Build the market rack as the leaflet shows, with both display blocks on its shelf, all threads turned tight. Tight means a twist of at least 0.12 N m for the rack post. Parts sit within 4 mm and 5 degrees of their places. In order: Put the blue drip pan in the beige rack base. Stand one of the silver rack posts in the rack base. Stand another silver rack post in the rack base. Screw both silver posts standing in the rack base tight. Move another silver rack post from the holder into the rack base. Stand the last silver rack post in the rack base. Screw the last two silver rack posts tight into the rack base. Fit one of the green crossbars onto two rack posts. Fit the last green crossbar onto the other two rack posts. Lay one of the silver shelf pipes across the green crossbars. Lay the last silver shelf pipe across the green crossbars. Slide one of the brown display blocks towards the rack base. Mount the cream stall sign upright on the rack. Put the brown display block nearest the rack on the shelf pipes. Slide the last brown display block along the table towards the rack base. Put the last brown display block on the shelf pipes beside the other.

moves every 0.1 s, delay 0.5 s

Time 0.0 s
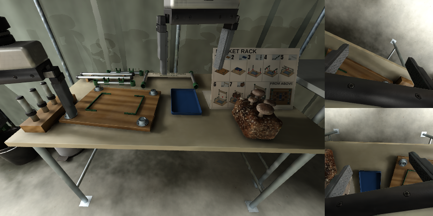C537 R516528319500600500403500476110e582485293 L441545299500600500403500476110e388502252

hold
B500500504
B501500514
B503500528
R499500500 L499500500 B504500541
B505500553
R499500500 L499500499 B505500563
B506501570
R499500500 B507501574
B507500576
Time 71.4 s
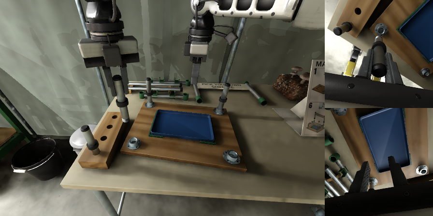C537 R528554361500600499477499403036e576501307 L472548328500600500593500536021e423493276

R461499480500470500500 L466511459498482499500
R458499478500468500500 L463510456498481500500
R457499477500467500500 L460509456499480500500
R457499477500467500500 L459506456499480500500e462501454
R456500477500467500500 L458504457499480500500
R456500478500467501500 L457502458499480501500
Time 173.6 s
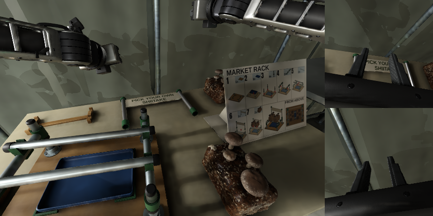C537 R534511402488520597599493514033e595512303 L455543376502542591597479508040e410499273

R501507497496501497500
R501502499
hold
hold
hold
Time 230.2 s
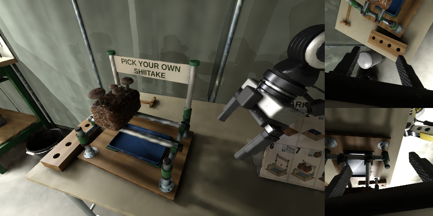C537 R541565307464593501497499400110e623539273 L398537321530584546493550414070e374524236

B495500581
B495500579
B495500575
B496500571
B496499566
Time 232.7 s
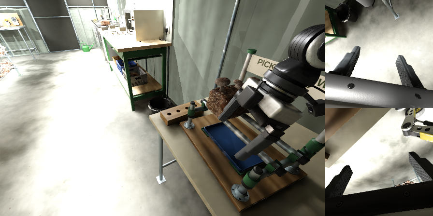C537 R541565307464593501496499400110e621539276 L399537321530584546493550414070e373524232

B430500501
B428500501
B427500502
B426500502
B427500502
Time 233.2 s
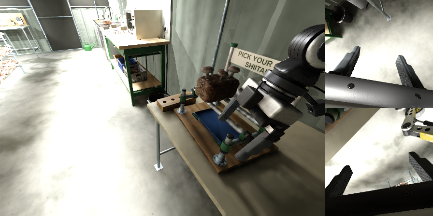C537 R541565307464593501496499400110e621539276 L399537321530584546493550414070e373524232

B429499502
B431499502
B433500501
B437500501
B441500501
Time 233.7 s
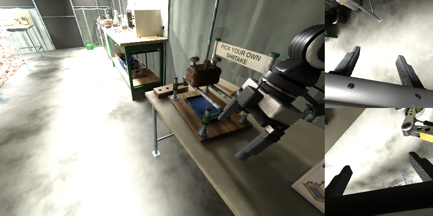C537 R541565307464593501496500400110e621539276 L399537321530583546493550414070e373524232

B446500501
B451500501
B457500501
B463500501
B469500501
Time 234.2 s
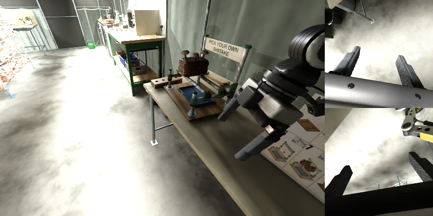C537 R541565307464593501496500400110e621539276 L399537321530583546493550414070e373524232

B476500501
B484500501
B491500500
B499500499
B508500495
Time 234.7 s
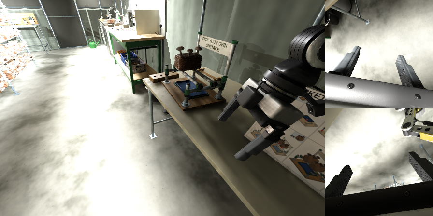C537 R541565307464593501496500400110e621539278 L399537321530583546493550414070e373524233

B519500489
B529500482
B538499476
B546498470
L501501502 B553498466
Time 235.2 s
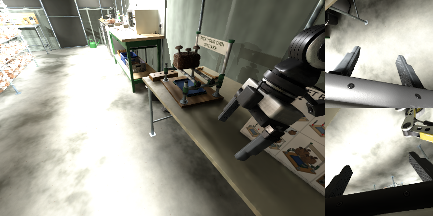C537 R541565307464593501496500400110e621539277 L399537321530583547493550414070e373524232

R501501501 L501501502 B559498462
B564498460
B567498457
R500500500500501500500 L500500501500501501500 B569497456
B569497456
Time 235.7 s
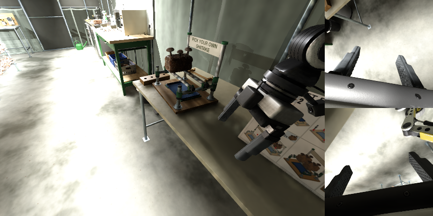C537 R541565307464593501496500400110e621539276 L399537321530583546493550414070e373524232

R501500500500500500500 L501499500500500500500 B567497458
B564498459
B560498462
B554498466
L500500499 B547498470
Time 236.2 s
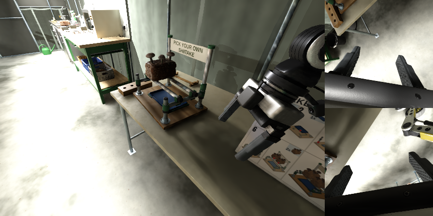C537 R541565307464593501496500400110e622538276 L399537321529584546492550414070e374523232

B538499475
B529500481
B519500488
R499500499 L499499498 B510500494
hold
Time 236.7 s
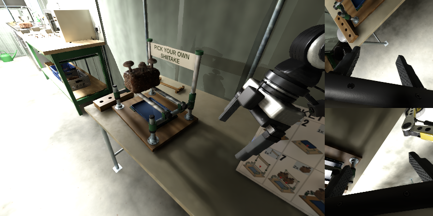C537 R541565307464593501496499400110e622538275 L399537321530584546493550414070e373523232

hold
R500499500 L500500500
hold
hold
hold
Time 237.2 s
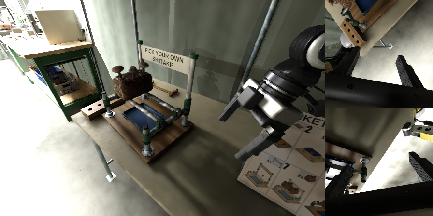C537 R541565307464593501496499400110e621539276 L399537321530584546493550414070e373523232

R506486499
R515472498501500500500
R527464496505498498500
R538464495510496496500
R548468495517494495500
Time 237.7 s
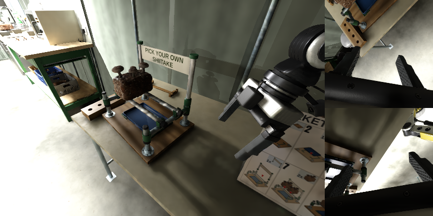C537 R541565307464593501496500400110e621539276 L399537321530584546493550414070e373524232

R553473495523492493500e512468414
R556476496526491492500e502482411
R557478499526490493500e495503420
R559479503525490494500
R559481506523490495500
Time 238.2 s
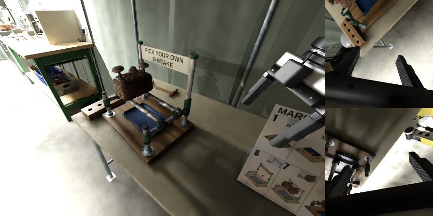C537 R560546305469593517503519402110e627529259 L399537321530584546493550414070e373524232

R558484510520491495500
R557488514518491495500
R557492518515491495500
R556497522511491495500
R553503528507492495500
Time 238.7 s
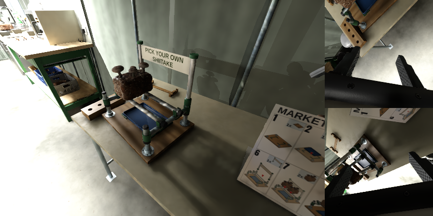C537 R588536305472582550521556420110e625530222 L399537321530584546493550414070e373523232

R549509532504493494500
R546516534501493493500
R543522535498493492500
R540529536494494491500
R536534536491495490500
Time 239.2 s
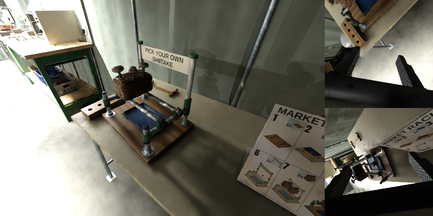C537 R618532315468570564537571440110e625536223 L399537321530584546493550414070e373523232

R532540535489495488500
R530544533487495486500
R526549530485496485500
R522552527484497483500
R519555522483498481500
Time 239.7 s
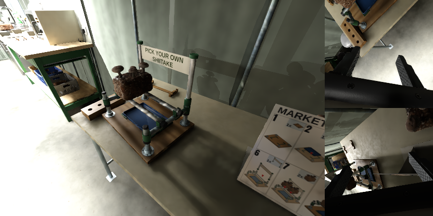C537 R641545333471578556553561442110e628533244 L399537321530584546493550414070e373523232

R515556516483498480500
R510551510485498482500
R506541506488499485500
R503523503493499491500
R501508502
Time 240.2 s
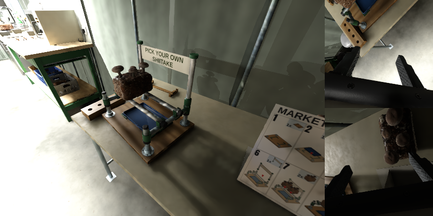C537 R655570347492595531570527434110e624534269 L399537321530584546493550414070e373523232

R500501501
hold
R499500500
hold
hold
